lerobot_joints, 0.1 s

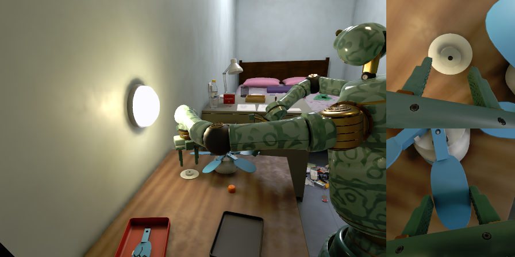R joints 108 15 -107 106 -123 50 23, 489 86 849, 23 51 -83, 91 -42 -1, 55. L joints 94 45 -81 71 -132 109 142, 618 348 842, 0 0 -100, -47 -88 0, 55. Torso joints 215. Base. Camera -99 898 1317, 73 -59 -34, -64 -76 -5
{"right_j1.pos": 108.2, "right_j2.pos": 15.0, "right_j3.pos": -107.5, "right_j4.pos": 106.1, "right_j5.pos": -123.4, "right_j6.pos": 50.4, "right_j7.pos": 23.1, "right_grip.pos": 50, "left_j1.pos": 94.0, "left_j2.pos": 45.4, "left_j3.pos": -80.8, "left_j4.pos": 70.8, "left_j5.pos": -132.2, "left_j6.pos": 108.8, "left_j7.pos": 142.0, "left_grip.pos": 50, "t1.pos": 214.7, "forward.pos": 0.0, "left.pos": 0.0, "turn_left.pos": 0.0}

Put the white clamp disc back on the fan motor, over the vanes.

{"right_j1.pos": 108.2, "right_j2.pos": 15.0, "right_j3.pos": -107.5, "right_j4.pos": 106.1, "right_j5.pos": -123.4, "right_j6.pos": 50.4, "right_j7.pos": 23.1, "right_grip.pos": 50, "left_j1.pos": 92.1, "left_j2.pos": 44.9, "left_j3.pos": -80.4, "left_j4.pos": 69.9, "left_j5.pos": -132.2, "left_j6.pos": 106.8, "left_j7.pos": 142.5, "left_grip.pos": 50, "t1.pos": 214.6, "forward.pos": 0.1, "left.pos": -0.1, "turn_left.pos": 0.0}
